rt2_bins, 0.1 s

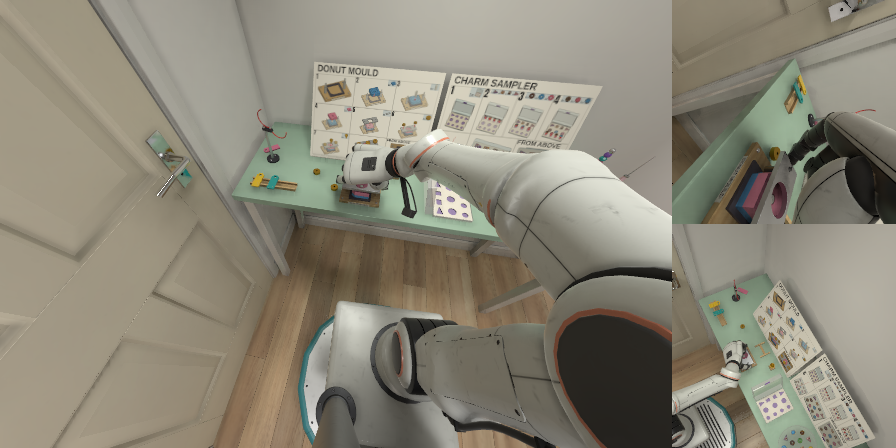R 521 151 59, 54 -3 -84, 6 100 0, 79, tips 22 -2 177, 22 133 178, 9 63 90, -14 60 80, -31 59 72. Base. Camera 11 166 584, 55 7 -83, 13 -99 0

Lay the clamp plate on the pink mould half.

0 128 128 128 128 128 128 136 128 124 128 128 133 128 128 128 128 128 128 128 128 128 128 128 128 128
